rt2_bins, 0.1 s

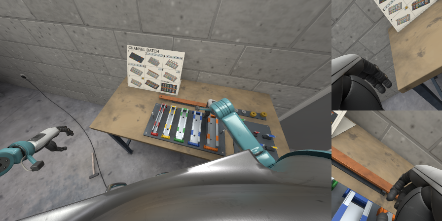R 406 -343 88, 6 6 -100, 78 -62 1, 14, tips 18 27 106, 18 67 107, 6 43 74. L 401 380 136, 13 -3 -99, -96 26 -14, 50, tips 15 -14 125, 21 -79 126, 4 -79 125. Base. Head -15 55. Camera 110 -19 638, 55 -15 -82, -26 -97 0

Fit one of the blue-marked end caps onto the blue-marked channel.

0 113 111 132 133 131 126 219 128 128 128 128 128 128 128 128 128 128 128 128 128 128 128 121 128 128 128 128 128 128 128 128 128 128 128 128 128 128
